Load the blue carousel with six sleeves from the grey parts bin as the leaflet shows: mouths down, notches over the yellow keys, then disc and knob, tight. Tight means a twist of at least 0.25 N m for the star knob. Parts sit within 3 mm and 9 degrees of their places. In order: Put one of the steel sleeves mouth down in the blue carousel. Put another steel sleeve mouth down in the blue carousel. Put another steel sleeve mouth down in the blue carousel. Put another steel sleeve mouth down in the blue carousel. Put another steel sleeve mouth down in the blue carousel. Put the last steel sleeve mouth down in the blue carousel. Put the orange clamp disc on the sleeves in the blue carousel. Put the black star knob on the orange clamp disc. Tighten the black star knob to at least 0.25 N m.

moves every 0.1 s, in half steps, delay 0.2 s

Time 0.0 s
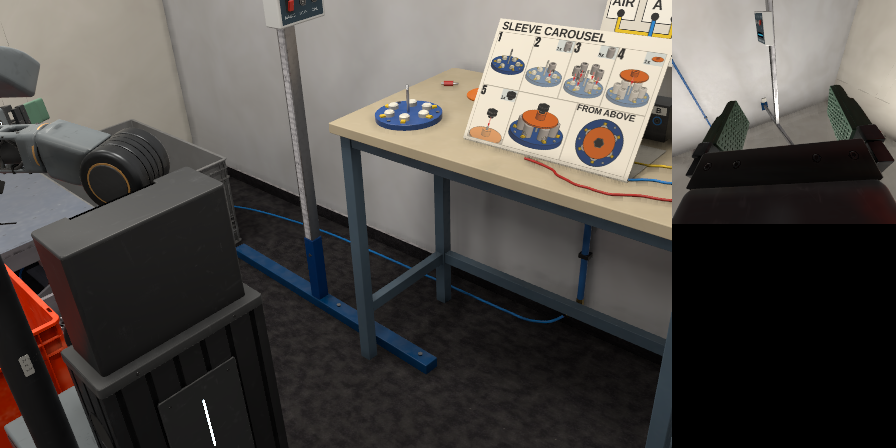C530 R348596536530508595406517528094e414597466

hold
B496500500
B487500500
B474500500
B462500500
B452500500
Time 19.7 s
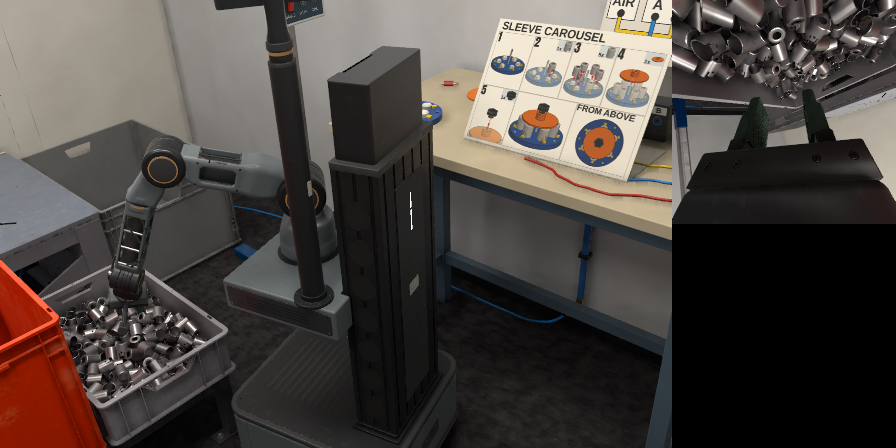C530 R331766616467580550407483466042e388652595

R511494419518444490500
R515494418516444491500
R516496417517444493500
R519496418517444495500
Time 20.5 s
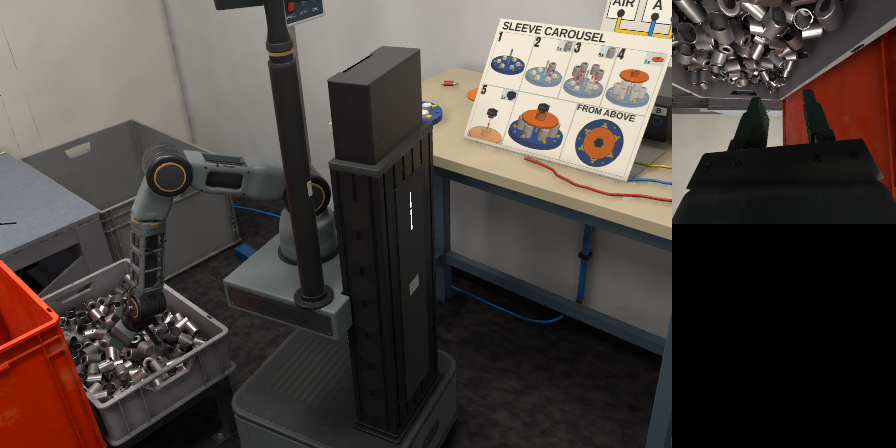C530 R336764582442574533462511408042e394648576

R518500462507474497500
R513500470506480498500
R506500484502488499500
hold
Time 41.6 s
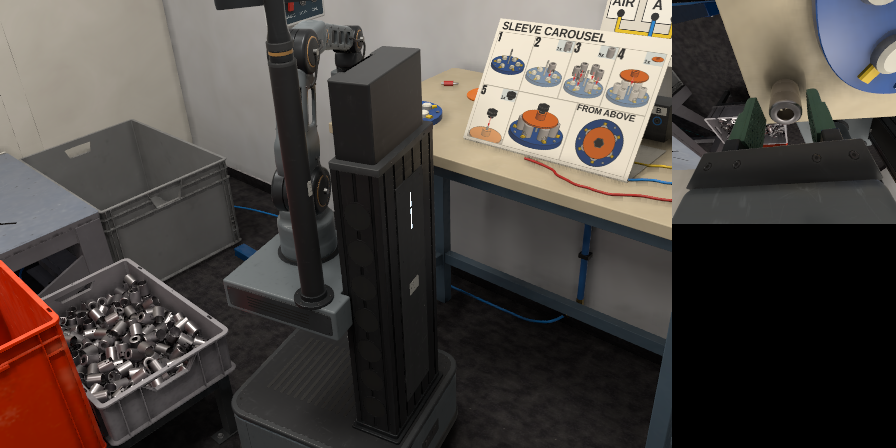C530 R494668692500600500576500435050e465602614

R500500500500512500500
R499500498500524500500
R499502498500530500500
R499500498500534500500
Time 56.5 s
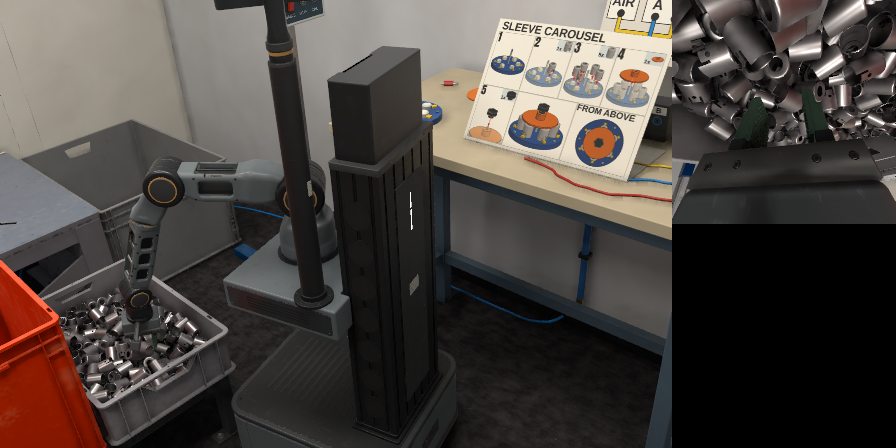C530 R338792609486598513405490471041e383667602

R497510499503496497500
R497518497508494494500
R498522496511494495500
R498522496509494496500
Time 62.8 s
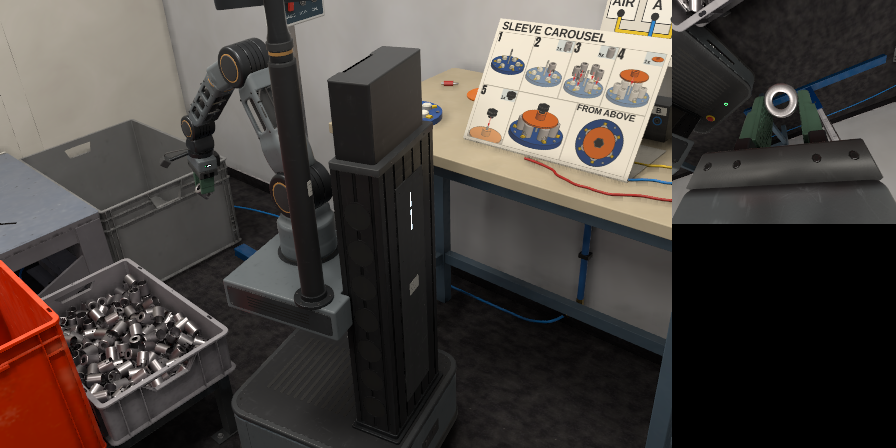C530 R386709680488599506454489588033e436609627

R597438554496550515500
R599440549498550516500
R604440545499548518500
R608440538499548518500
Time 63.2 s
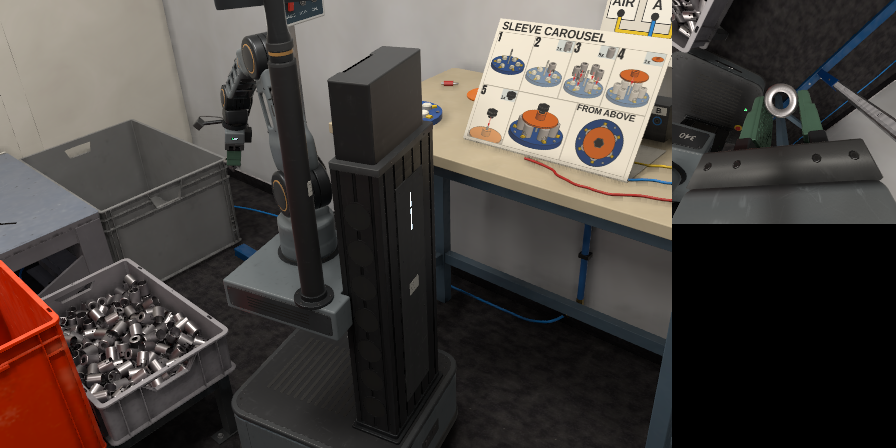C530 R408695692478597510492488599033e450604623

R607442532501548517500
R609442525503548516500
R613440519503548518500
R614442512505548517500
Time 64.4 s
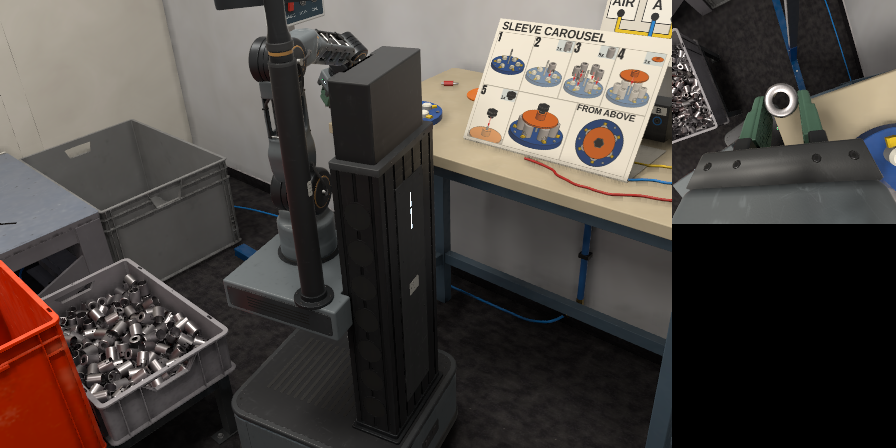C530 R482658695470578555586497551033e458601596

R544534486507518506500
R521542493
R506534498500502500500
R500518500
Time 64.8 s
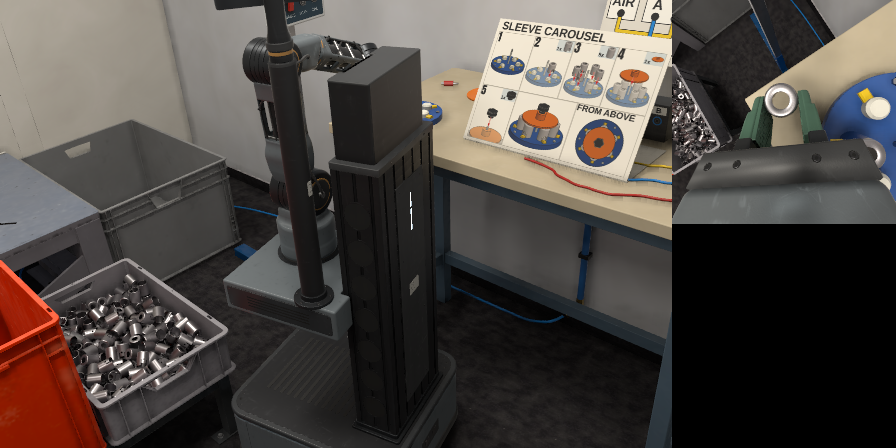C530 R495662690476572565594500534033e455601595

hold
hold
R500500500
R500502500
R500506500
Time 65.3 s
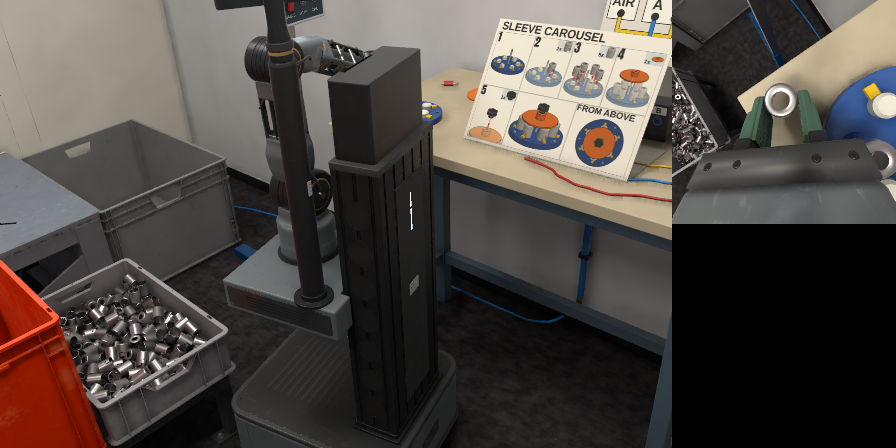C530 R495665690477572565594500534033e456601596

R500510500
R500512500497500499500
R500514500
R500512500
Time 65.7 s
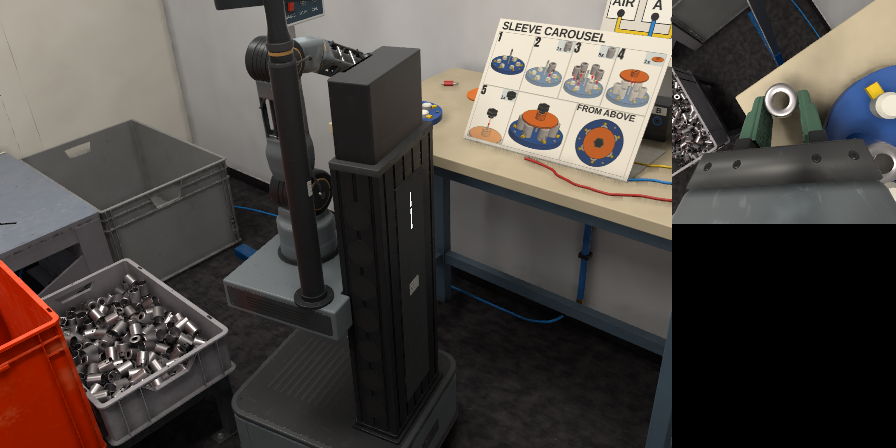C530 R495667690477573565594500534033e457601596

R500508500
hold
hold
R500506500498500501517
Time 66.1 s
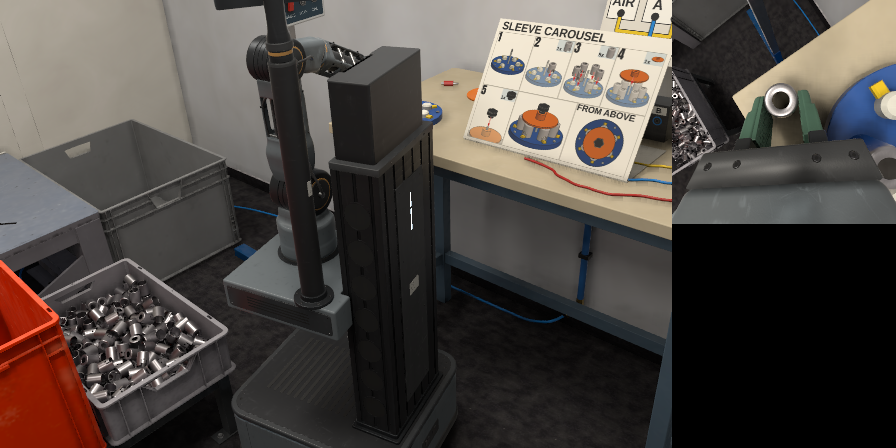C530 R495668690477573564594500534033e457601597

hold
hold
hold
hold
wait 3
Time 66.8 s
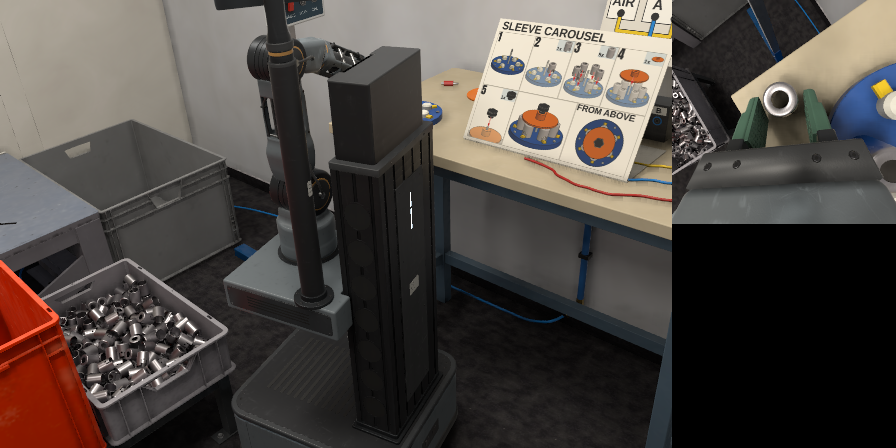C530 R495669690477573564594500534049e458601597

R500498500497506499500
R498498501492518497500
R496496500488528497500
R497496499483534496500
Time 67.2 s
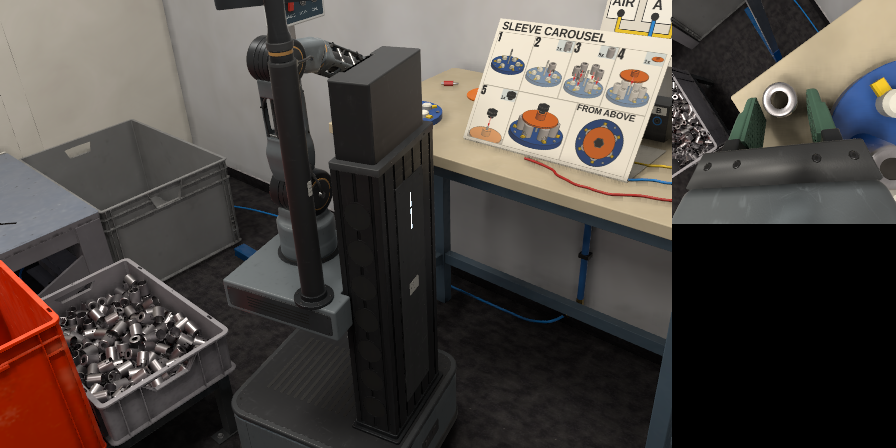C530 R495669690480575563595500530050e457601597

R498496501483538496500
R496496502484538498500
R496496502485536500500
R498496501486536502500
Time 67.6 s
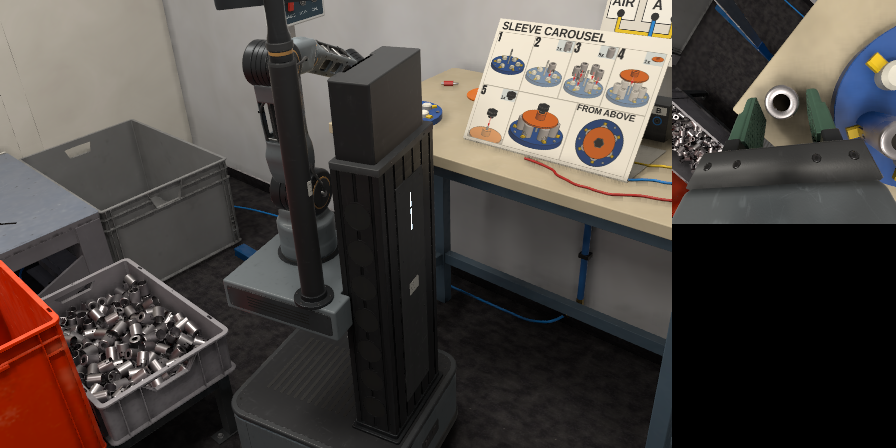C530 R494668691498582557600500504050e456601593

R498498501484538503500
R496498502482540503500
R496498502481544506500
R496498502480550509500
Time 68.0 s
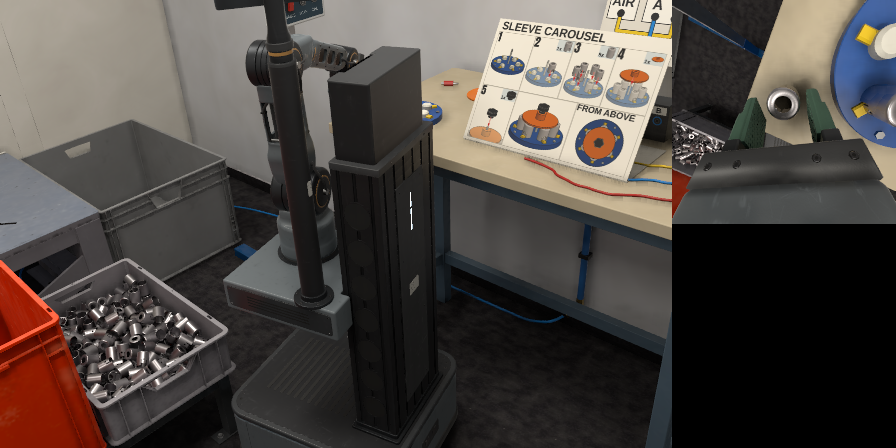C530 R494667691511589545597500476050e457601592

R497500503477556512500
R498502505477562517500
R498502505480564519500
R497502503483564521500
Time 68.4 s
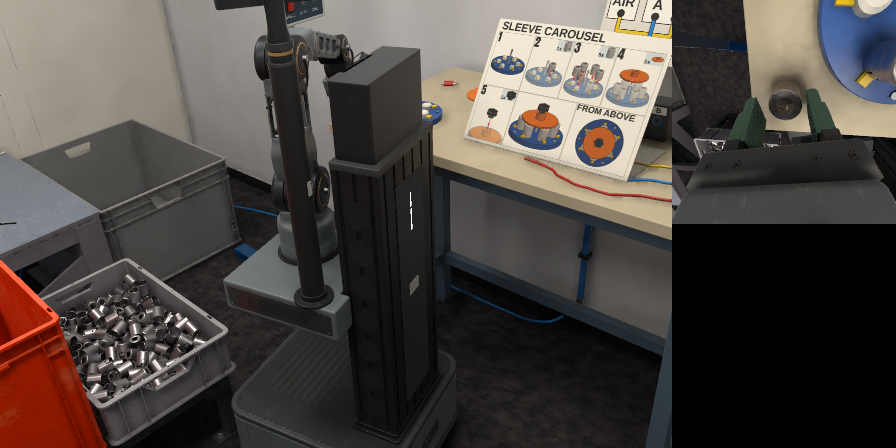C530 R493667691518596523580500440050e460601599

R499502503485560522500
R500504504489552520500
R499504503492542517500
R501502502495530513500
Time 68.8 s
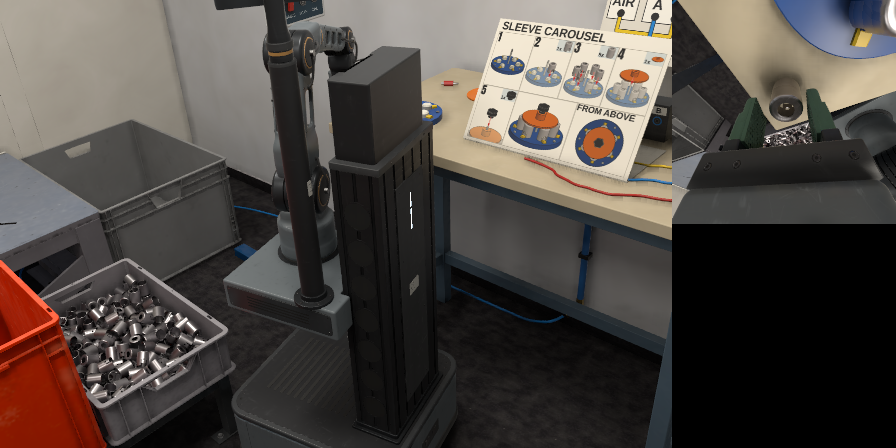C530 R493667692509600505543500410050e463601610

R501500502498520510500
hold
hold
hold
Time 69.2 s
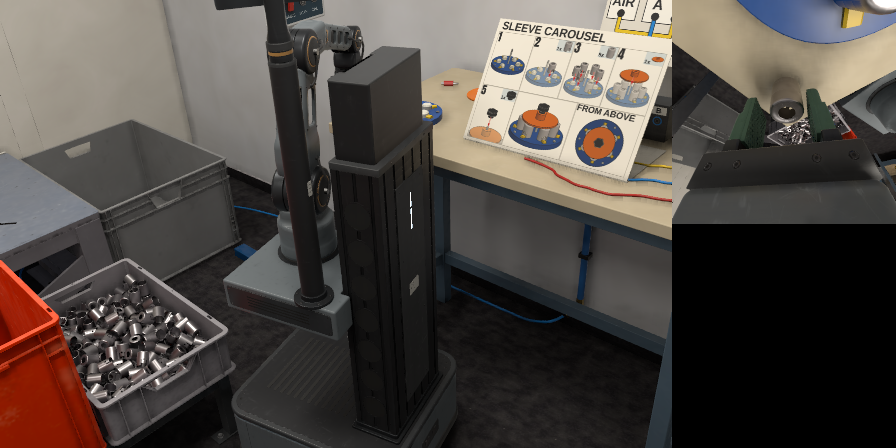C530 R493668692500600500524500403050e465602614

R500500500500500500460
R500500500500500500460
R500500500500500500460
R500500500500500500460
R500500500500500500465
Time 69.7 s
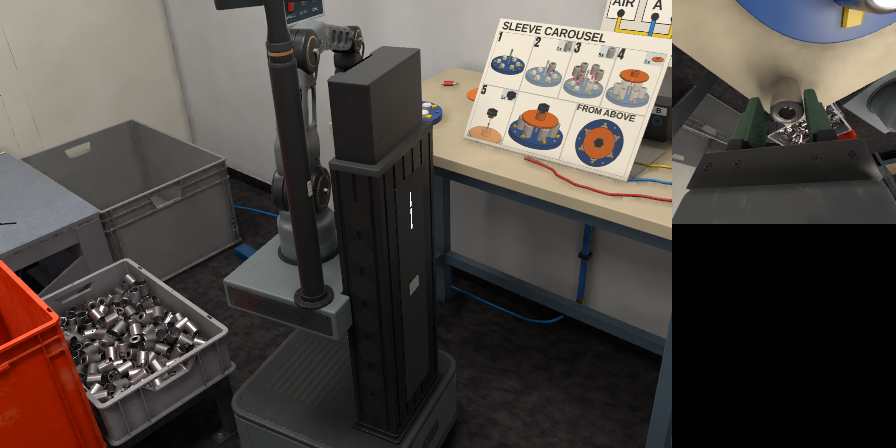C530 R493668693500600500524500403040e465602614

hold
R500492500
R500478500
R503466501500504500500
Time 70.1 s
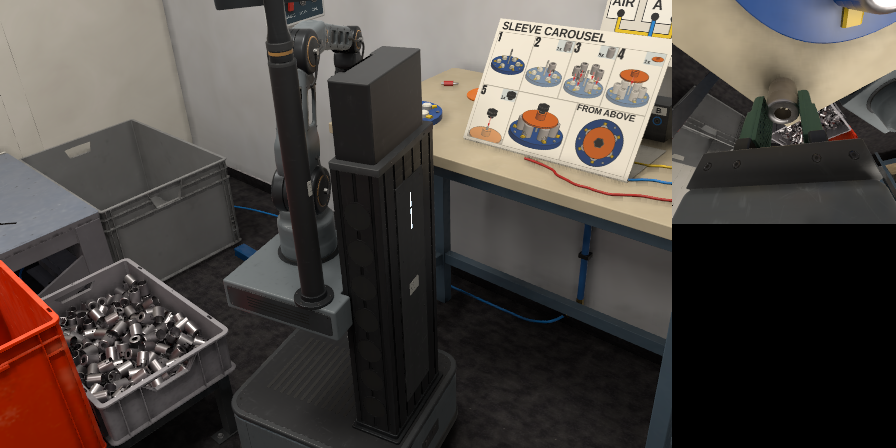C530 R493668692500600500524500403033e465602614

R508458503500510500500
R516462506500520500500
R525476507500532500500
R533488510500542500500
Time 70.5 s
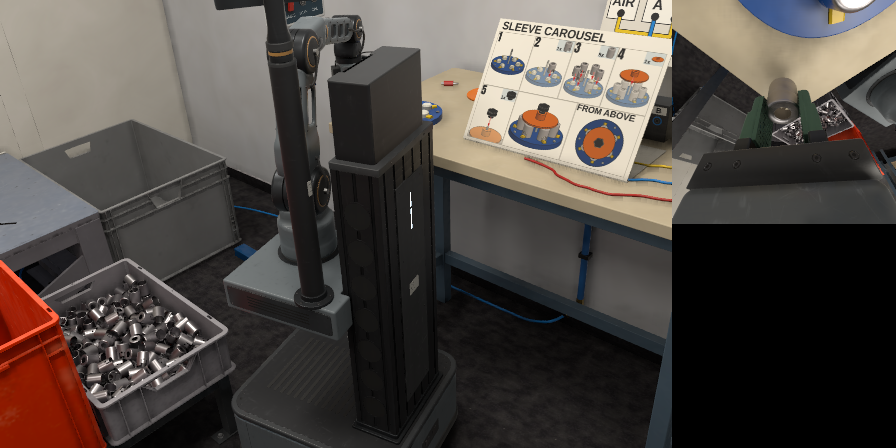C530 R494660693500600500518500402033e465602614

R538490512500548500500
R542490512500552500500
R546490511500556500500
R546486511499556498500
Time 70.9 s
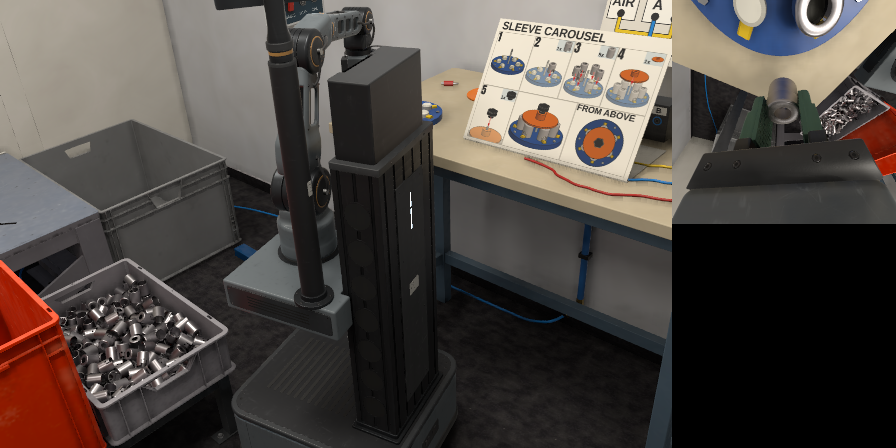C530 R502657695500600500485500401033e468602617

R545482509499556498500
R544480505500554500500
R543480503500548500500
R536484502500542500500
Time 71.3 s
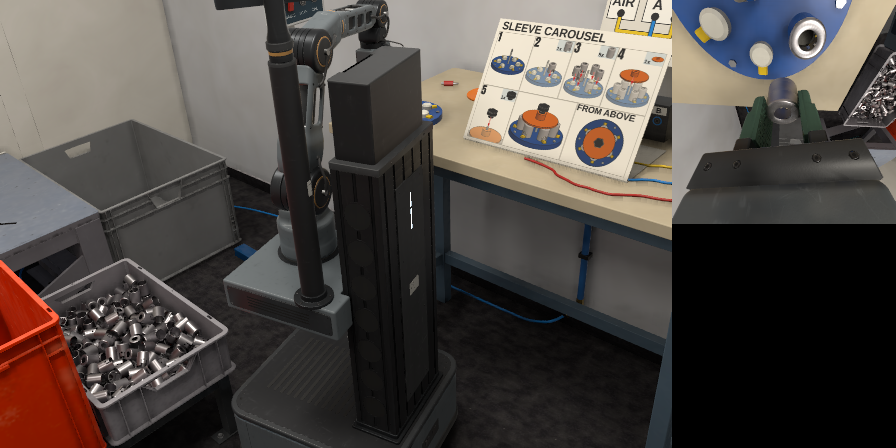C530 R512653697500600500444500417033e472604622

R531492502500538500500
R524508501500528500500
R513528501499516498500
R504536500501508497500
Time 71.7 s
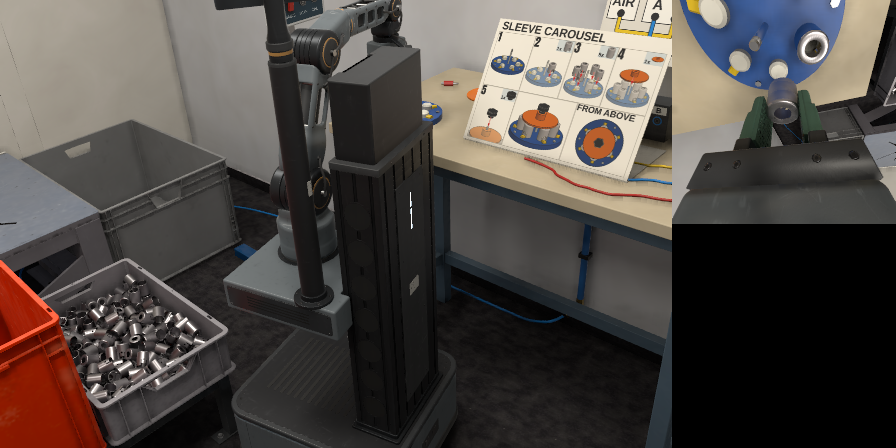C530 R520651697499600500421499439033e476606625

R502534499
R499522498
hold
R500500500
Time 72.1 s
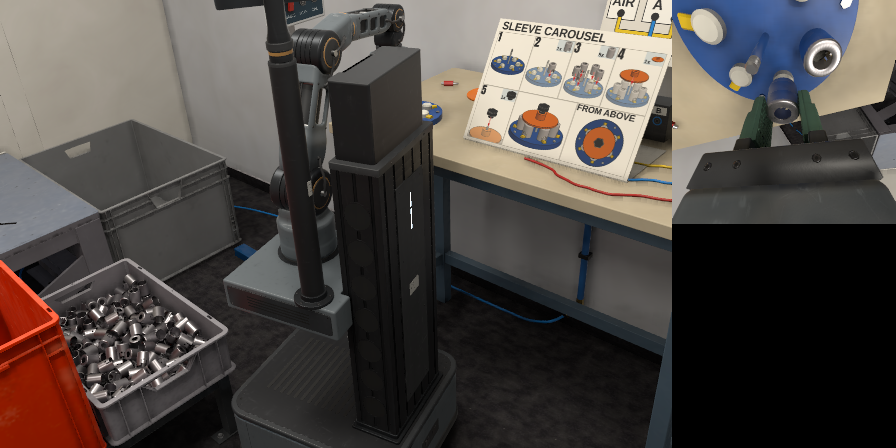C530 R521658697500600500418500443033e476606626

hold
hold
hold
R500504500500496500500
R500508500498494501500
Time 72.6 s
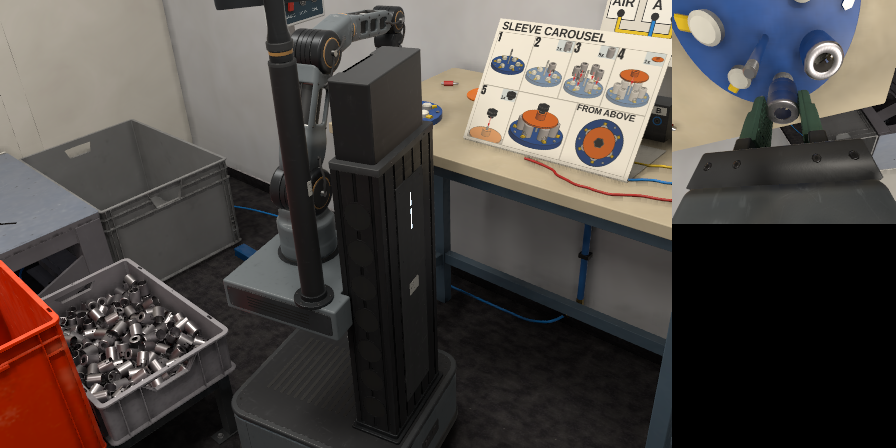C530 R521659697500600500418500443033e476606626

R500510500498494501500
R500512500500496500500
R500516500
R500516500
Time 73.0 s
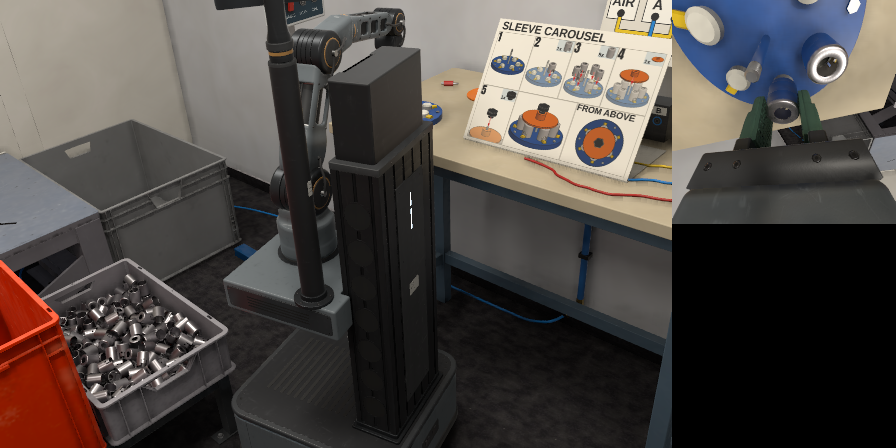C530 R521660697500600500420500440033e476606626

R500514500
R500510500
R500506500
hold
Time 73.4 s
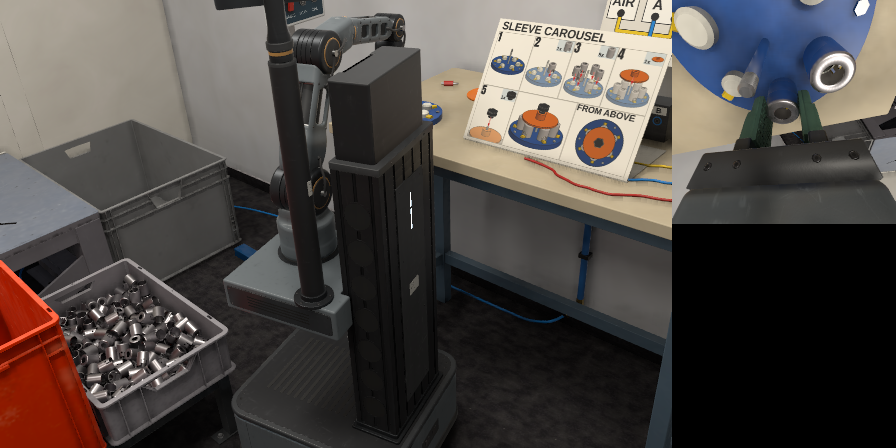C530 R521664697500600500420500440033e476606626

hold
R500502500500500500510
R498502501500500500508
R498500501
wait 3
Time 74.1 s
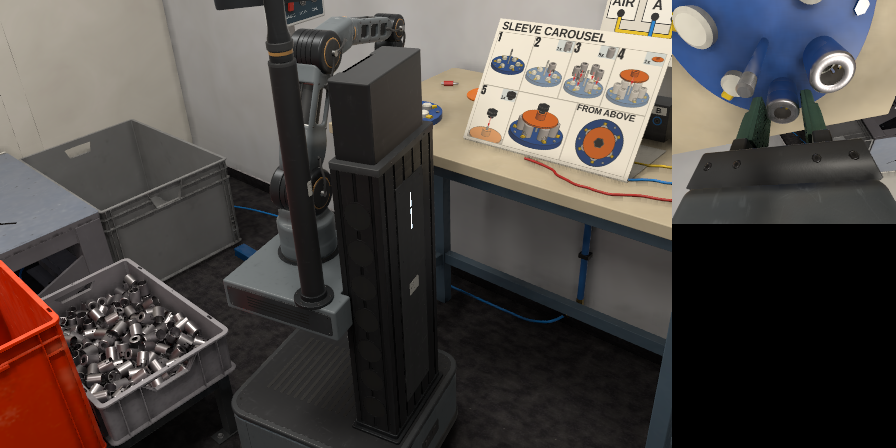C530 R521664698500600500420500440041e476606626

hold
R500498500
R500484500
R500468500
R498454501
R493448503500498500500
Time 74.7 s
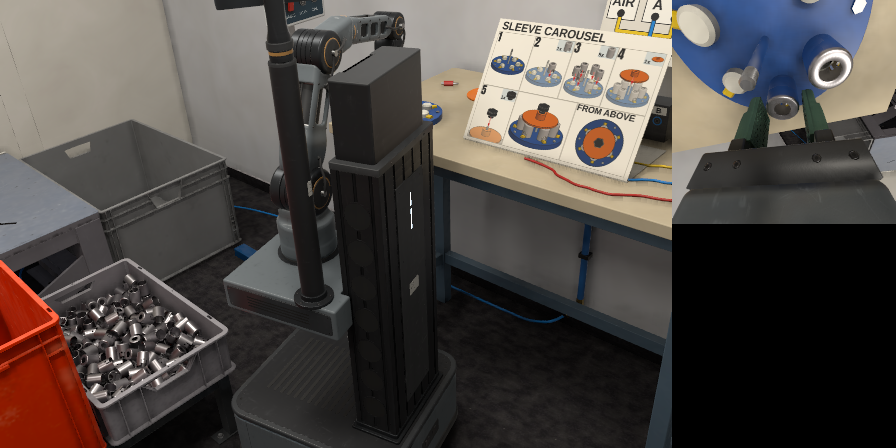C530 R521662697500600500420500440041e476606626

R467456510500492500500
R438470518500486500500
R414494524499480498500
R398516522499476498500
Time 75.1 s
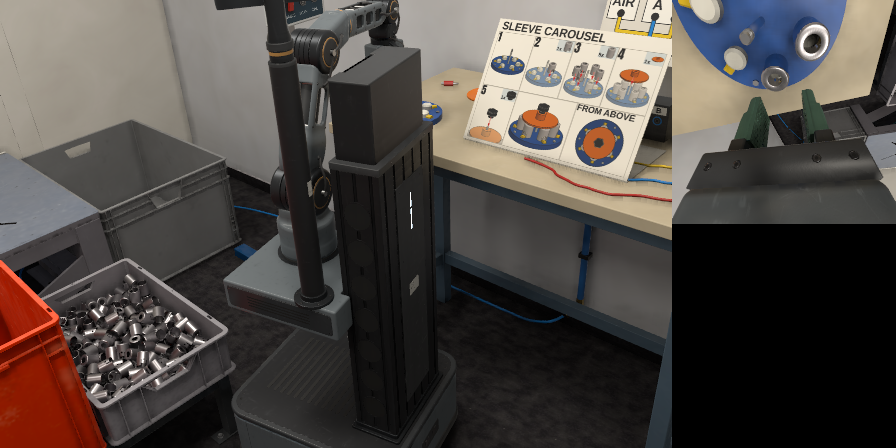C530 R518652698500600500422500438041e475606625

R388530518498476501500
R385540510498474501500
R382548505500472500500
R381554497500474500500
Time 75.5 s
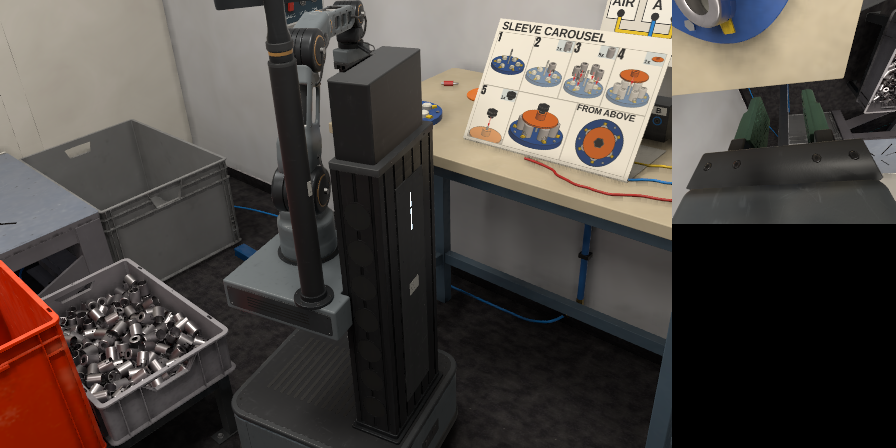C530 R493656704501600499435500424041e468604624

R386556488498474501500
R387560481498474501500
R391562475500472500500
R393562470500472500500
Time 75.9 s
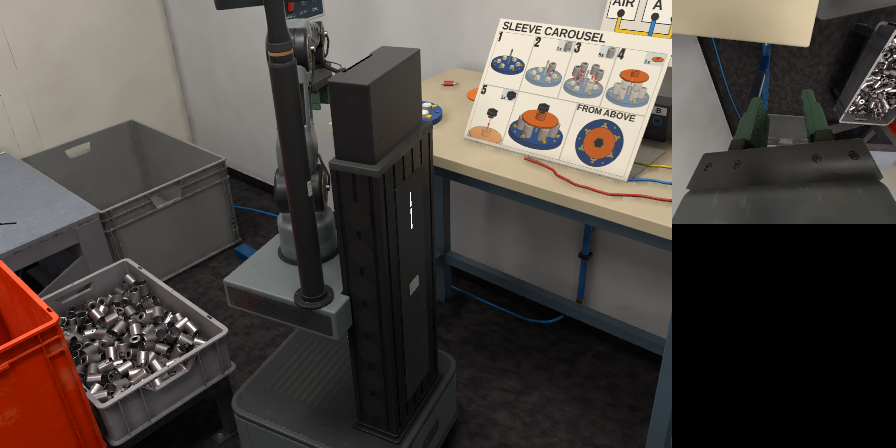C530 R467668703502600498452500412041e463603621

R395564464498474501500
R398566459498474501500
R401568458500472500500
R401570458501472502500
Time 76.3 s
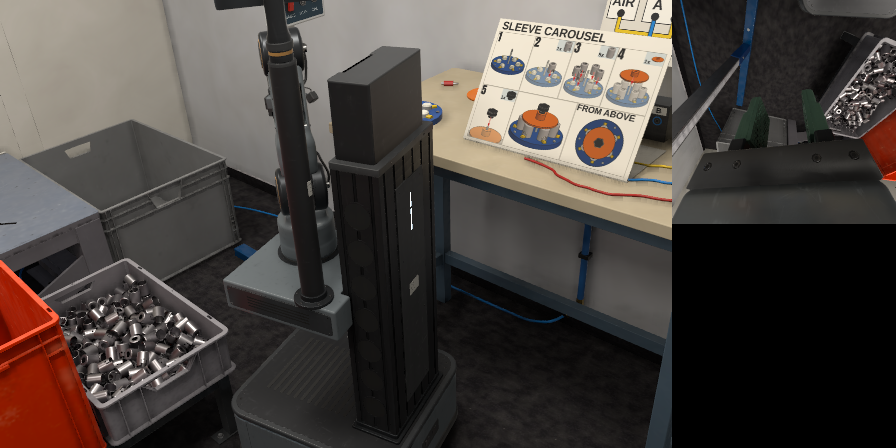C530 R443682696503600498472499404041e458602619

R399572458501474502500
R402570459503474501500
R400572465503474503500
R400572469503476503500
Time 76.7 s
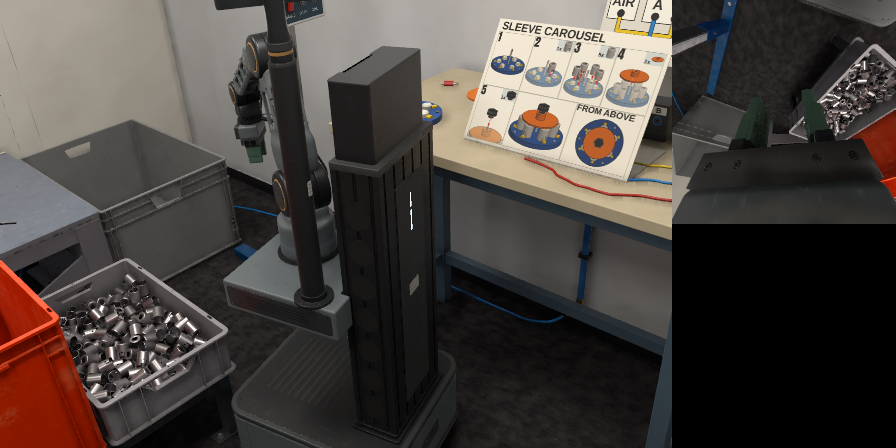C530 R421697687504600500493500400041e452603621

R396574475506476504500
R395574480507478506500
R396574481508482508500
R393574485508482509500
